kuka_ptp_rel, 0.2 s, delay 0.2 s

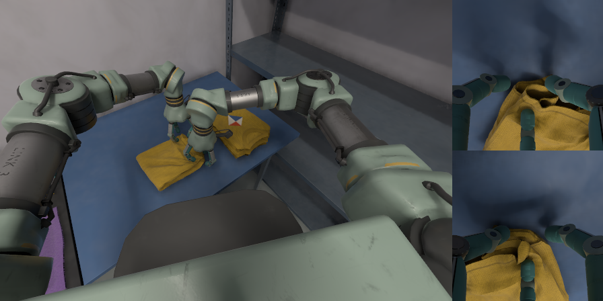R joints 83 18 -96 102 -124 90 85, 447 6 28, -1 14 -99, -90 44 7, 46, tips 0 -31 147, 27 15 146, -27 16 146. L joints 90 9 -110 60 -107 96 -76, 579 78 27, -11 8 -99, -11 -99 -7, 46, tips 0 31 147, 27 -15 147, -27 -15 147. Torso joints 327. Base. Head -12 54. Camera 99 -15 551, 57 -12 -82, -20 -98 0

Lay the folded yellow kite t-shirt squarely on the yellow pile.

R: PTP_REL {A1 -0.22, A2 -0.04, A3 -0.10, A4 -0.14, A5 -0.15, A6 -0.17, A7 0.01}
R: GRIP(45.7)
L: PTP_REL {A1 -0.22, A2 -0.02, A3 -0.02, A4 -0.08, A5 -0.06, A6 -0.19, A7 0.07}
L: GRIP(46.0)
